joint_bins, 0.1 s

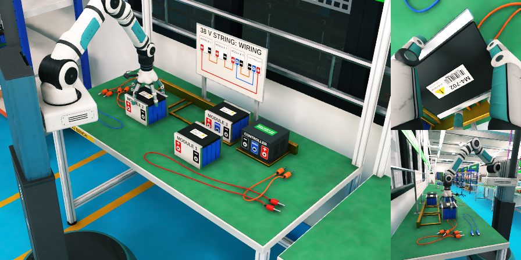R joints -33 51 94 2 34 13, 529 315 102, 0 2 -100, 94 33 0, 139, tips 0 -89 146, 81 -23 147, 36 63 150, -35 62 150, -90 -26 143. Torso joints 810. Base. Camera -285 -1837 1394, 37 75 -54, 90 -44 1

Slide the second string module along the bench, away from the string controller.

128 129 127 128 129 128 201 128 128 128 128 128 128 128 128 128 128 128 128 128 128 128 128 128 128 128
